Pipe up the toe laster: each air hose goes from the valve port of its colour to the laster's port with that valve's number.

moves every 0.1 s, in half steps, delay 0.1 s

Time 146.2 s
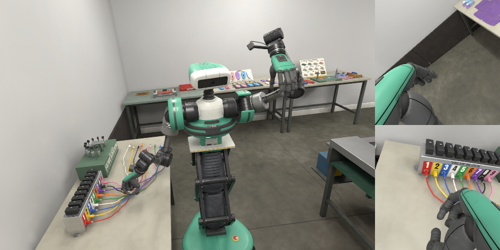C524 R417690470503594467404512526007t518531606i518563608m506543574r490540566l478539560e449690549 L586568469500600500493500600096t515512623i521394624m504394625r487393622l472396602e629584526

R565474478500454500500
R541484485499466498500
R523490491499480498500
R509494496
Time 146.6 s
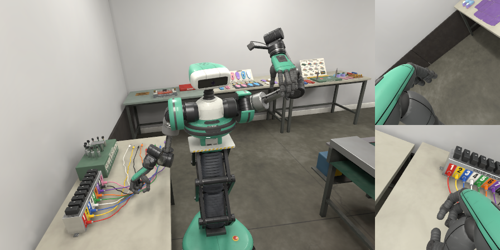C524 R428686466511594469401512501007t518531606i518563608m506543574r490540566l478539560e449690548 L586568469500600500493500600096t515512623i521394624m504394625r487393622l472396602e629584526

R504498498500498500500
hold
hold
R498500501
Li499500500m500507500r500502500
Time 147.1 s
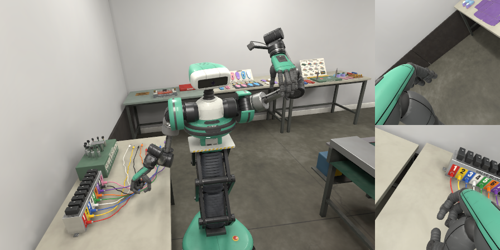C524 R428685466511594469401512500007t518531606i518563608m506543574r490540566l478539560e449690548 L586568469500600500493500600096t515512623i521394624m504394625r487393622l472396602e629584526

Li497500500m500533494r500520501l501508504
Li495500500m501556473r501552487l503537506
Li495500500m502551457r502563458l507561486
Lm502528460r502543447l506554460
